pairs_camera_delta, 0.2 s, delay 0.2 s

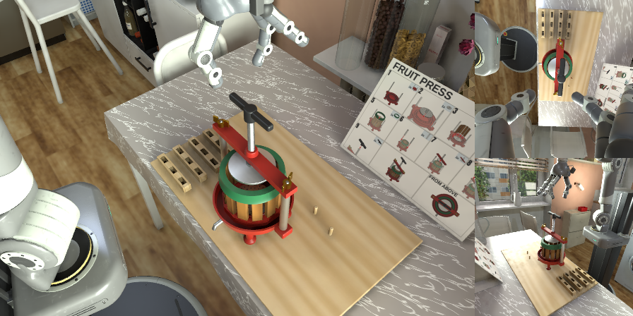R 0 -161 658, 5 65 76, 80 -49 36, 69, tips 0 -47 176, 30 125 157, 0 45 178, -30 124 157. Camera 899, -5 -65 -76

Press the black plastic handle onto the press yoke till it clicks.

done
